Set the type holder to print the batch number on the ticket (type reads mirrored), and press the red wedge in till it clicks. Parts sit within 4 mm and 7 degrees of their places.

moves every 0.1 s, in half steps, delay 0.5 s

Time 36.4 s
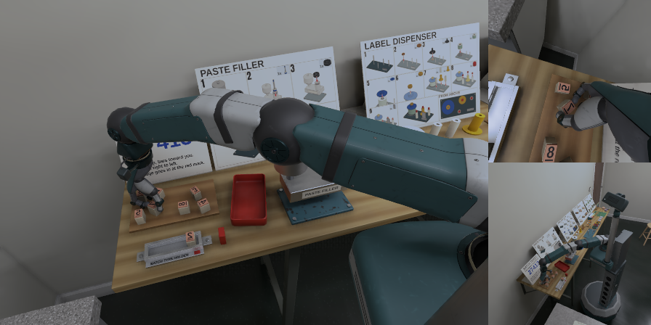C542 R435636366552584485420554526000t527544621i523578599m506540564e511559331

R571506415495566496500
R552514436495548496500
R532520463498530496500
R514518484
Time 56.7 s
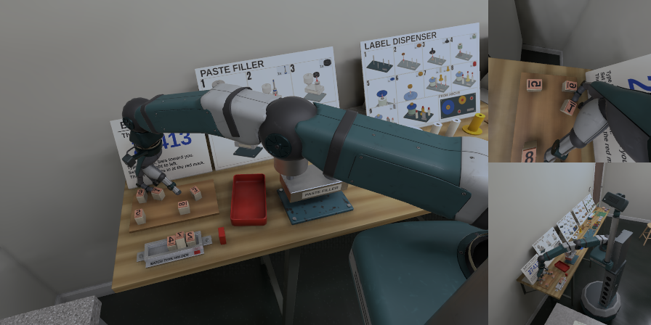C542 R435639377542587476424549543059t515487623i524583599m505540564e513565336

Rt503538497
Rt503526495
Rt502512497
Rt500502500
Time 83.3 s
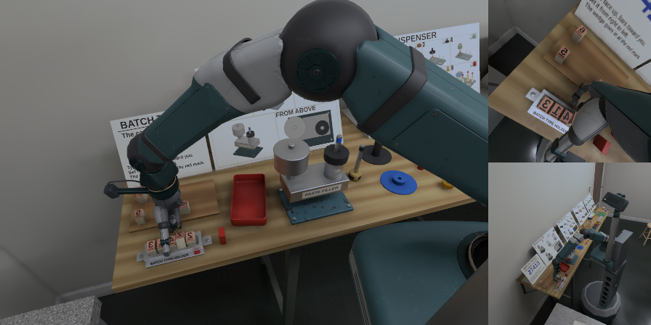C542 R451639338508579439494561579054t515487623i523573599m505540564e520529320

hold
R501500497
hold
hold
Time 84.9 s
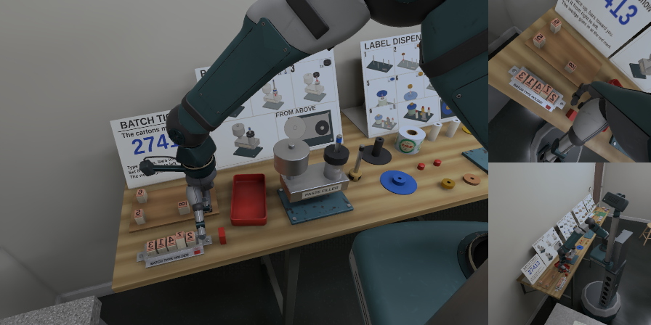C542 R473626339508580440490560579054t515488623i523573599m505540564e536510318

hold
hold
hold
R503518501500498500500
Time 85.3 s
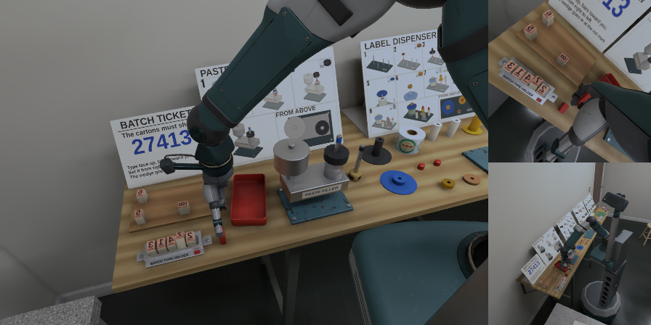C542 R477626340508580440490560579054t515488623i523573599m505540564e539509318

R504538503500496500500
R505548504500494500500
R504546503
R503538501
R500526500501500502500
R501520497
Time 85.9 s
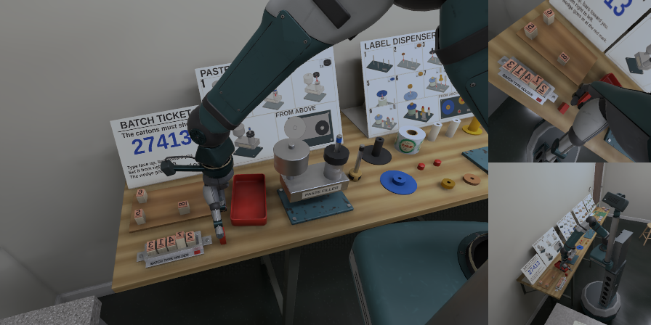C542 R477630340509580440489560579054t515487623i523573599m505540564e537510319

R501516497
R501510497
hold
hold
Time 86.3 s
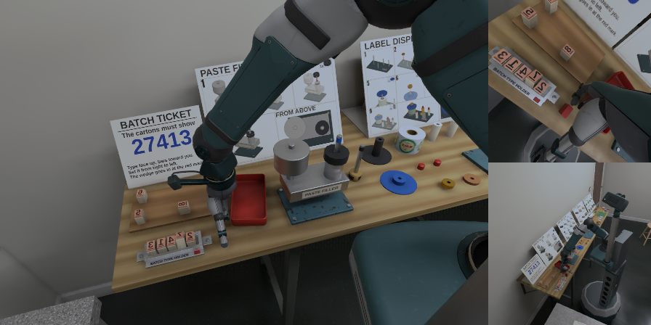C542 R477638340510580441487560579054t515488623i523573599m505540564e533514321

hold
Rt500519502
Rt499529503
Rt499541502
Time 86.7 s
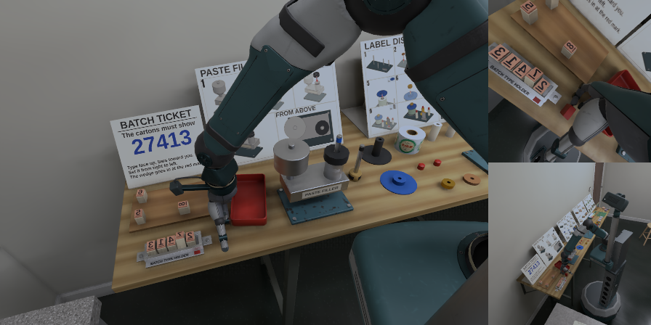C542 R478640340510580441487560579054t515488623i523573599m505540564e532515321

Rt501540499
Rt503531497
Rt503520496
Rt502509497
Rt499496501
Rt499488502
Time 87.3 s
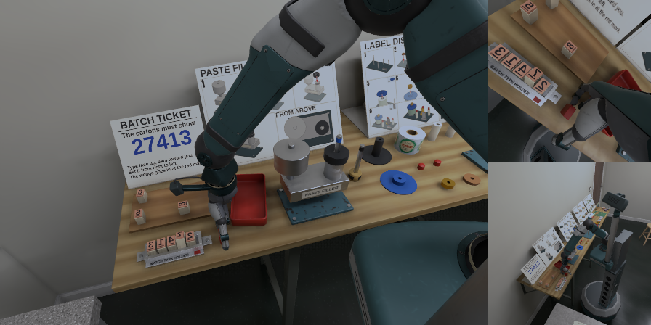C542 R478640340510580441487560579020t513522626i523573599m505540564e532515321

Rt499484501
Rt500499500
Rt502514496
Rt503521494
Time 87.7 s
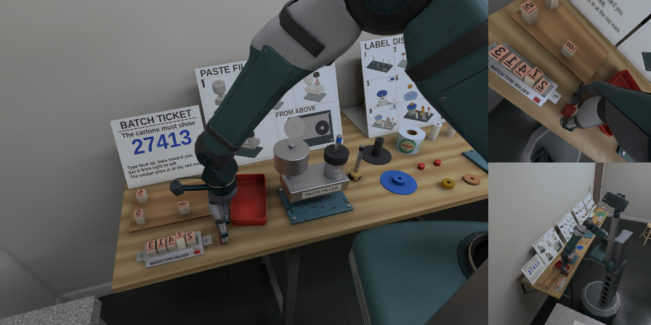C542 R478640340510580441487560579001t516542624i523574599m505541563e532515321

Rt503516495
Rt501509497
Rt502506498
Rt501504498
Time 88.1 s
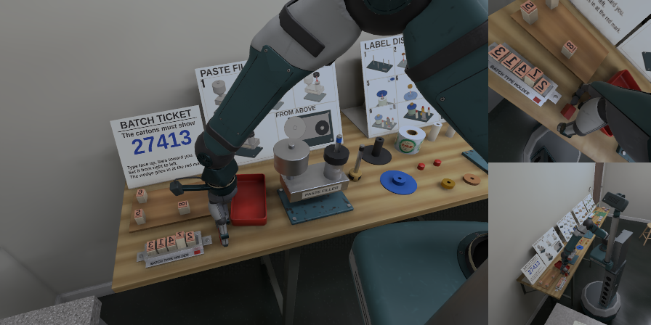C542 R478640340510580441487560579010t515532625i523573599m505540564e532515321

hold
Rt502505498
Rt507490503i500499500
Rt512470502i500500501
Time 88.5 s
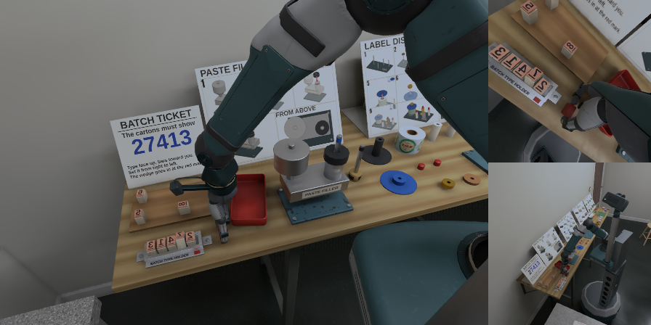C542 R478640340510580441487560579000t516544623i523575599m505540564e532515321

Rt514464501i500501500
Rt507455497i500501500
Rt494466497
Rt488481498
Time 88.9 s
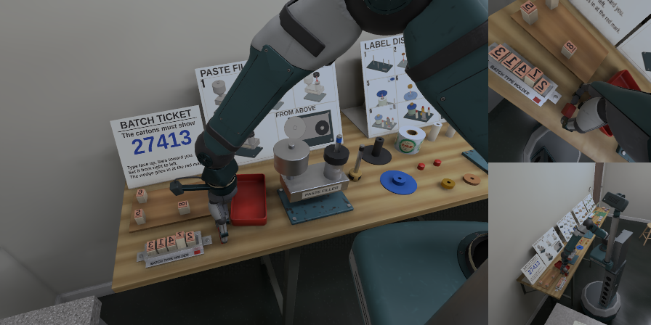C542 R478640340510580441487560579000t516543623i523575599m505540564e532515321

Rt489493499
Rt493499500
hold
Rt498501500
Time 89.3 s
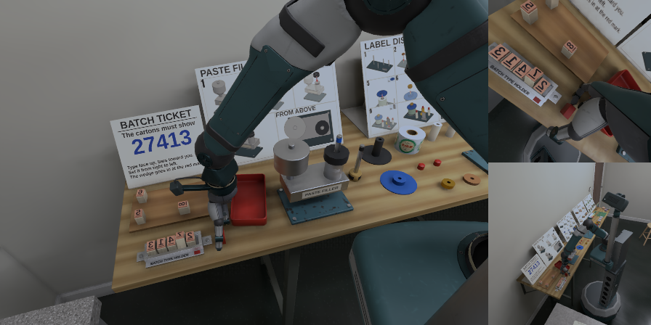C542 R478640340510580441487560579050t528493624i523575599m505540564e532515321

hold
hold
R500474500
R496448500
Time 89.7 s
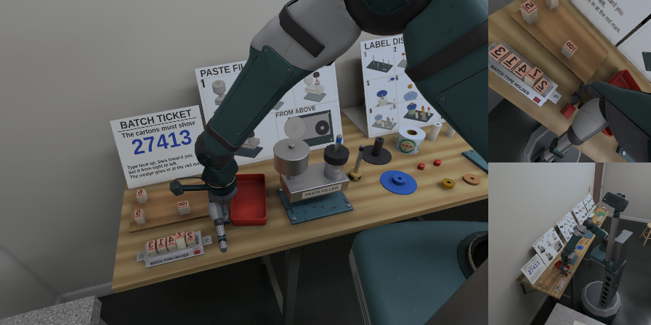C542 R478640340510580441487560579056t516487623i523575599m505540564e532515321

R474440498500498500500
R446452497499494498500
R417474496499492498500
R405498496500492500500
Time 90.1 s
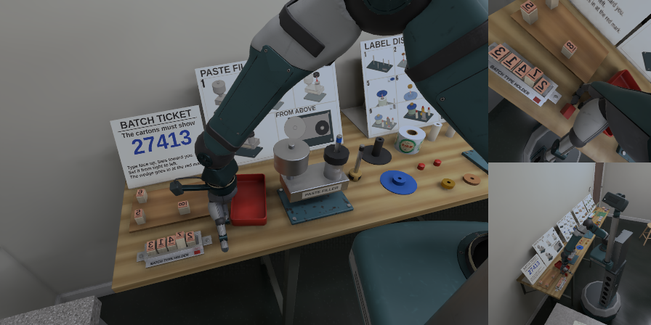C542 R478640340510580441487560579055t515488623i523575599m505540564e533514321

R416524495500494500500
R436542498500496500500
R465546498
R488540499
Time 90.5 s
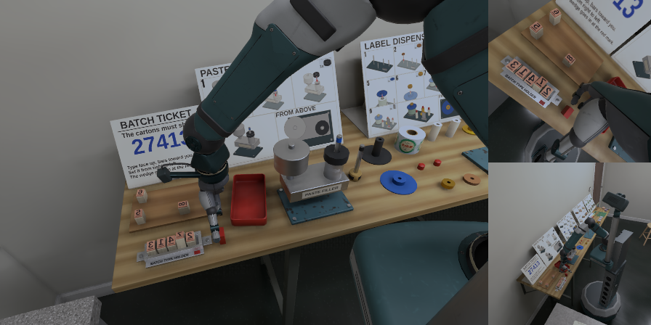C542 R470629339511580441485560578055t515488623i523575599m505540564e532514319

R500524496501498502500
R503510492
R503500489
R503496489
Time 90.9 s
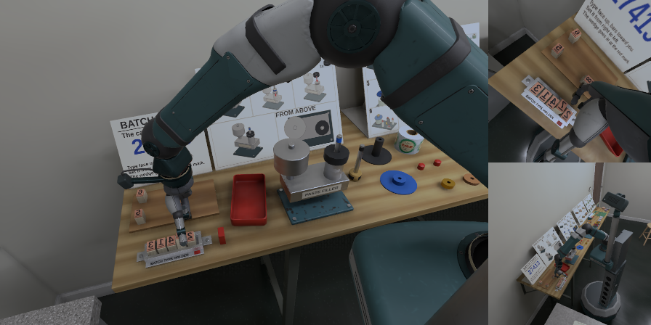C542 R454634339515579441483561578055t515488623i523575599m505540564e522525320

R503492489500498500500
R503492492
R502494495500498500500
hold
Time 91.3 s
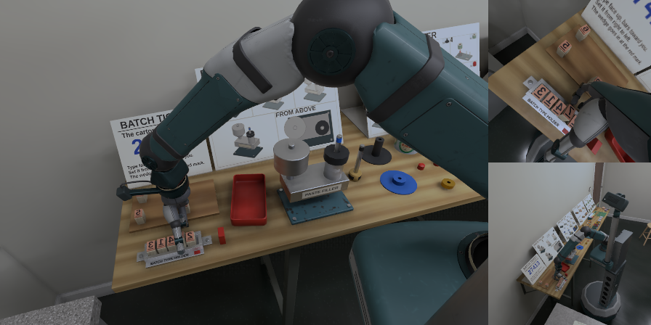C542 R454639338515580441481560577055t515488623i523575599m505540564e521526320

hold
hold
Rt500520502
Rt499531503
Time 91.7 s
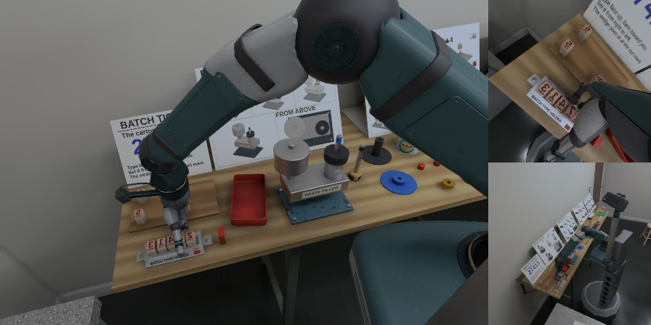C542 R454638336515580442481560577055t515488623i523575599m505540564e522525319

Rt499543502
Rt501540498
Rt503530497
hold
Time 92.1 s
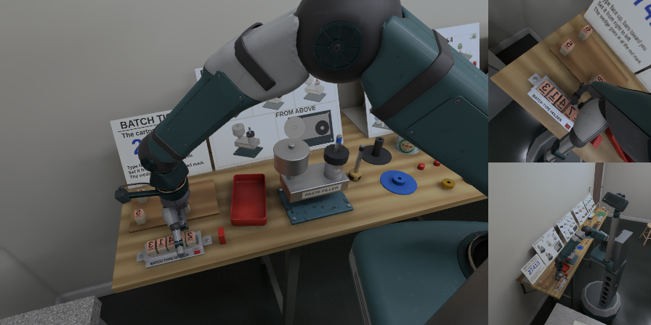C542 R454637336515580442480560577045t515498625i523575599m505540564e522525319

Rt501505499
Rt499498500i500499500
Rt500491501
Rt500489501
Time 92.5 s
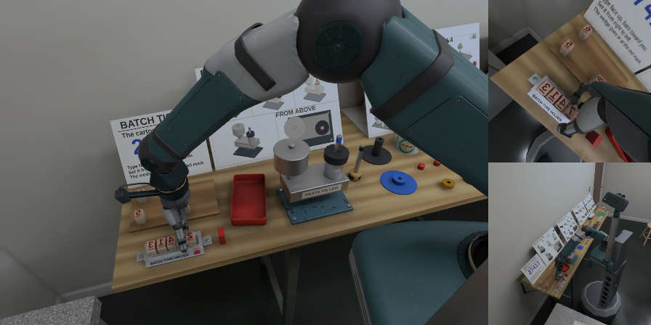C542 R454637336515580442480560577004t515539625i523575599m505540563e522525319

Rt501502499
Rt502514496
Rt502519494
hold
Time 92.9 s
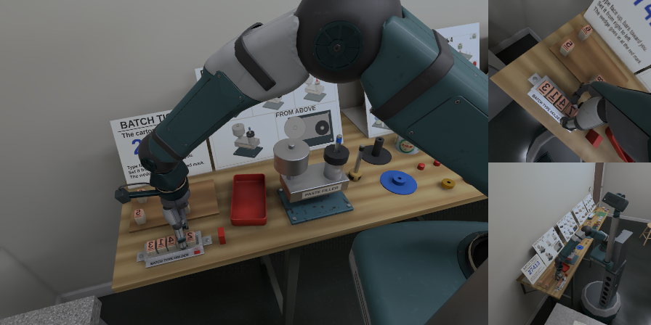C542 R454637336515580442480560577003t515540624i523575599m505540564e522525319

Rt501507497
Rt501503498
Rt501501499
Rt501501499
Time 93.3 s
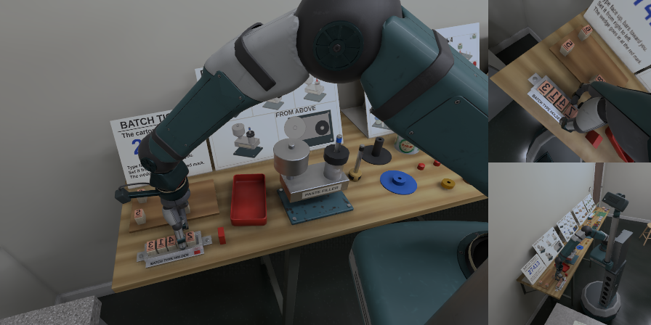C542 R454637336515580442480560577000t516544623i524576599m505540564e522525319

Rt502503498
Rt502506497
hold
hold
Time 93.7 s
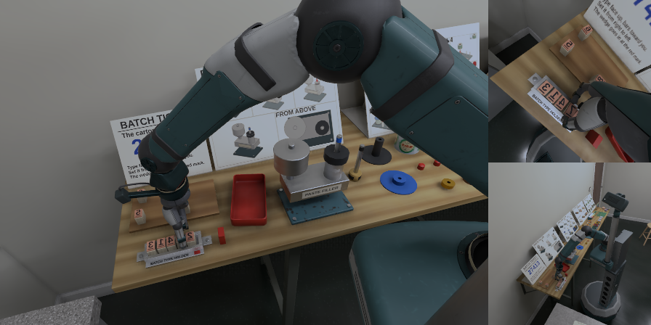C542 R454637336515580442480560577000t516544622i524576599m505540564e522525319

Rt503518492
Rt504522490
Rt504525488
Rt504526487
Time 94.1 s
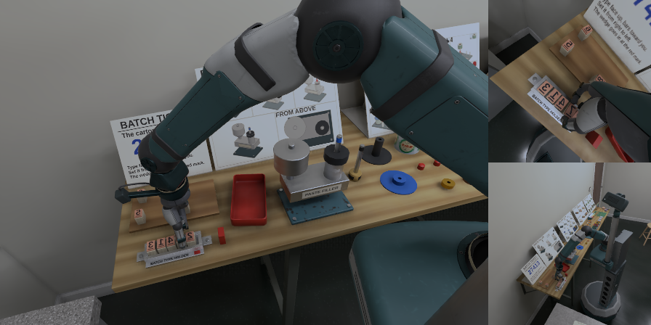C542 R454637336515580442480560577000t516544621i524576599m505540564e522525319

hold
R499500503500506500500t503524487
R500498504500510500500
R500500504500510500500
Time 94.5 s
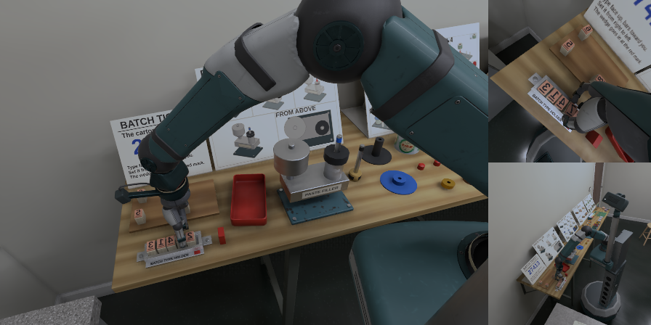C542 R455637335515580442480560577000t516548621i524579599m505540564e522525319

R500500504500508500500
R500502504
R500504504
R500506504
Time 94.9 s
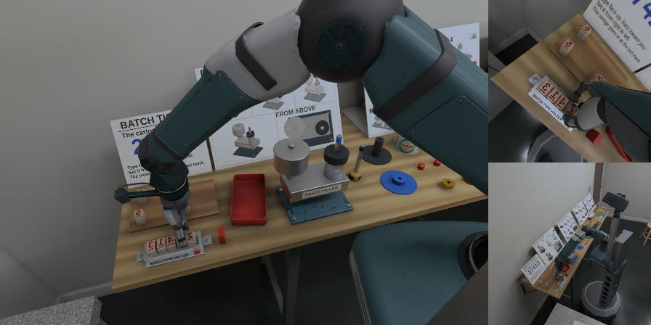C542 R454637335513580441483560578000t515550621i524581600m505541564e522525319

R499510503
R500500500
R499500503
hold
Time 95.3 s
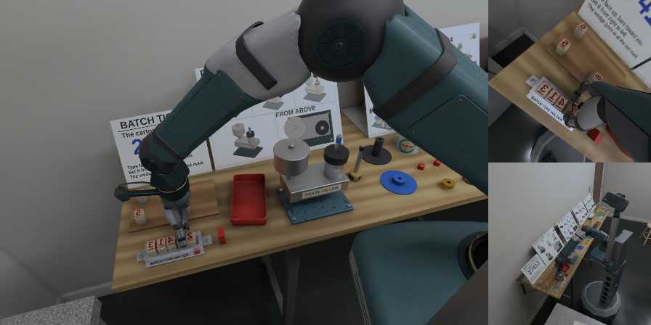C542 R454637335511580441486560578000t515550621i524581600m505541563e522525319

R500500504
hold
hold
hold
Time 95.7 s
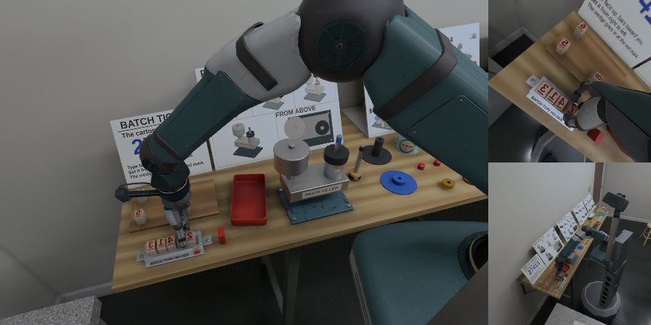C542 R454637335511580441486560578000t515550621i524581600m505541564e522525319

R500502504
R500504504
R499504503
R501506502
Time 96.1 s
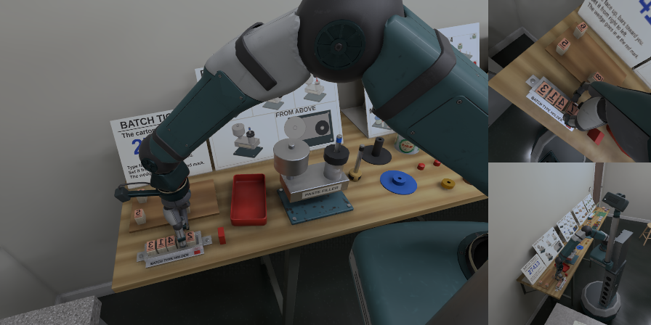C542 R454637335511580441486560578000t515550621i524581600m505541564e522525319

R500508500
hold
R502506499
R502506499
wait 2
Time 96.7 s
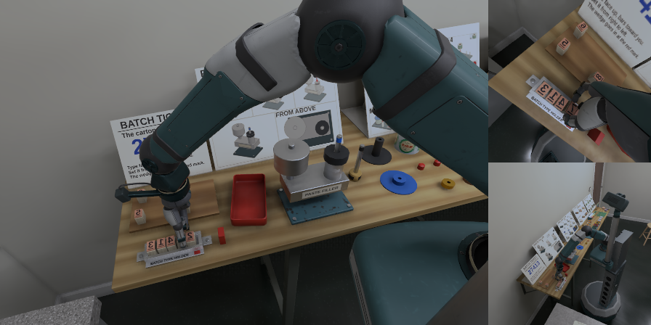C542 R454638335511580441486560579000t515550621i524581599m505541564e522525319

hold
hold
R502506499
R501506497
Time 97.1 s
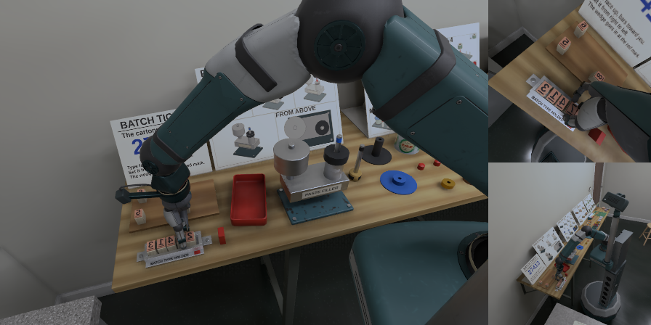C542 R454638335511580441486560579000t515550621i524580599m505541564e522525319

R501506497
hold
R501504497500498500500
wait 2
Rt509491504i500499500
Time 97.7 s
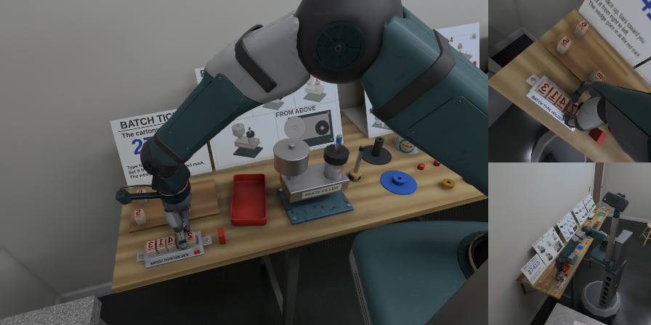C542 R454639335511580441486560579000t515550621i524580598m505541563e522525318

Rt513463506
Rt514462504
Rt511455499m500500501
Rt498456492
Rt492466492
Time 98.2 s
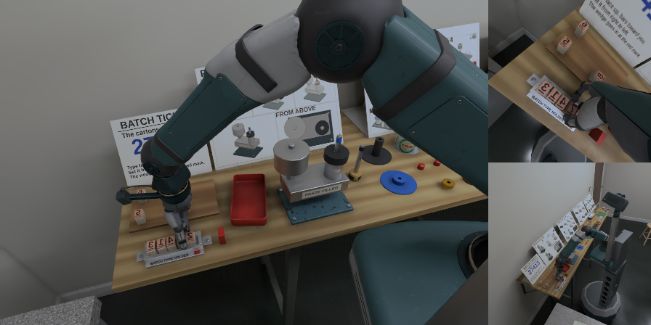C542 R454639335511580441486560579000t515550621i524580598m505541563e522525318

Rt491480494m500501501
Rt494493497
hold
Rm501501501
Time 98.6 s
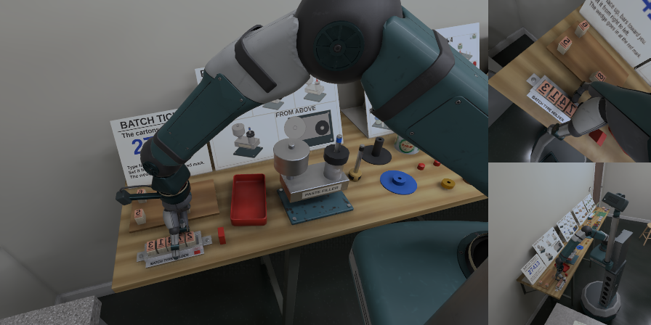C542 R454639335511580441485560578040t531505626i524579598m505540564e522525318

hold
hold
R503474496m500500499
R508446498m499499499
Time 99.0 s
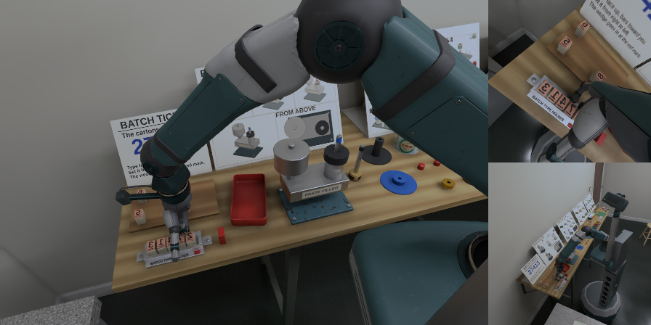C542 R454639335511580441485560578067t521478619i524579598m505540564e522525318

R529432503
R557442510500502500500t498503502
R585466516t497506503
R599490516500502500500t497507504
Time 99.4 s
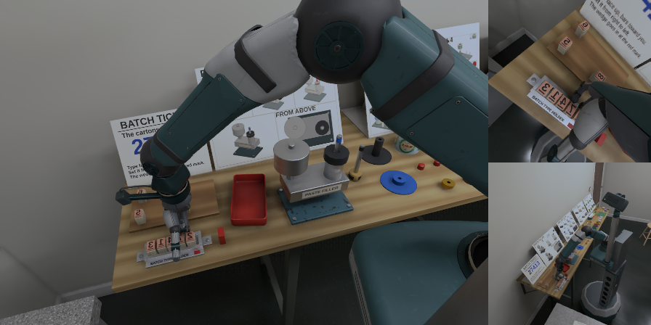C542 R454639335511580441485560578068t520478618i524579598m506541565e522524318

R586502513499502498500t498506503
R562504510499502498500t498504502
R532502506t499503501
hold
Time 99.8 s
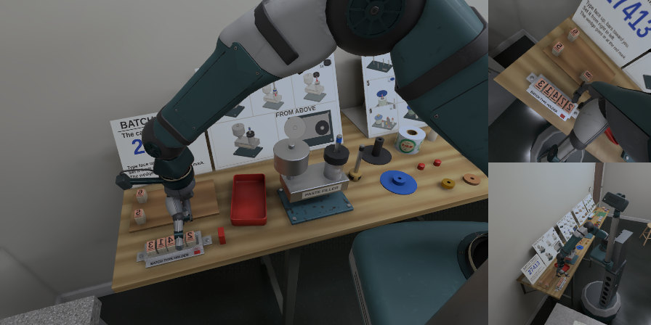C542 R462626336510580441486560579066t519479619i524579598m505540564e532513317

hold
hold
hold
hold
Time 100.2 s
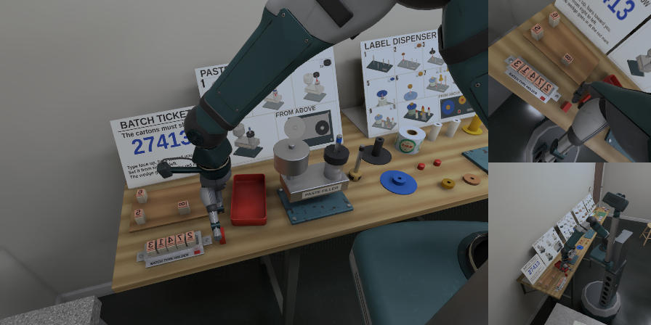C542 R478627338510580441487560579059t516486622i524579598m505540564e539508317

hold
R497526504500502500500
R497550506
R497556506
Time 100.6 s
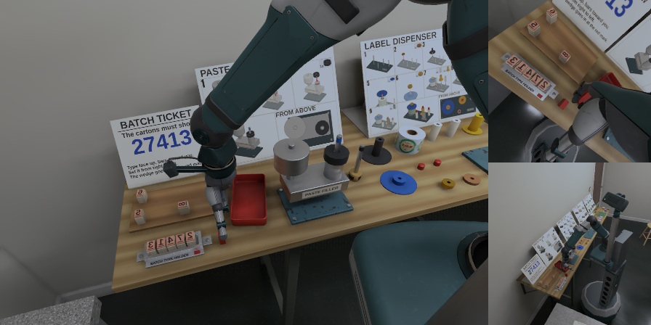C542 R479626338510580441487560579058t515488623i524579598m505540564e539508317

R499544503
R501534497
R503526496
R501516497
hold
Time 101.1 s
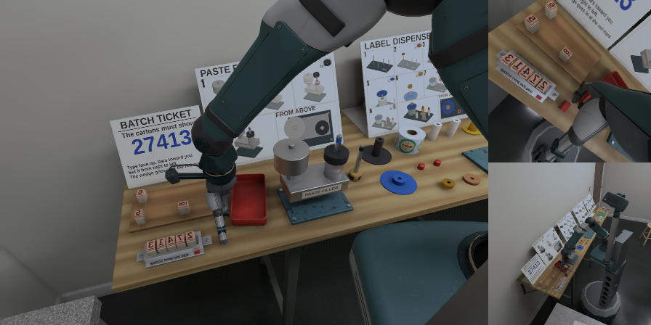C542 R478634339510580440488560579058t515488623i524579598m505540564e535512320

hold
hold
Rt500511502
Rt499523502
